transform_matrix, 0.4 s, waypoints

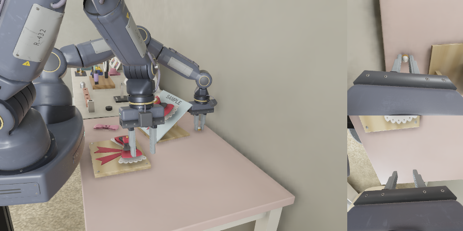R 360 -147 133, 2 -14 -99, 98 19 0, 42. L 647 250 15, 1 0 -100, -98 -18 -1, 19. Base. Camera 310 -743 467, 20 91 -36, 98 -19 5
right matrix: -0.185 0.982 0.025 0.360 0.973 0.187 -0.138 -0.147 -0.140 -0.001 -0.990 0.133; gripper: 0.042
left matrix: 0.183 -0.983 0.005 0.647 -0.983 -0.183 0.003 0.250 -0.002 -0.006 -1.000 0.015; gripper: 0.019
base: 0.000 0.000 0.000

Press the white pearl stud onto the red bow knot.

right matrix: -0.185 0.982 0.025 0.360 0.973 0.187 -0.138 -0.147 -0.141 -0.002 -0.990 0.133
left matrix: 0.182 -0.983 0.006 0.645 -0.983 -0.182 0.003 0.248 -0.002 -0.006 -1.000 0.089; gripper: 0.000
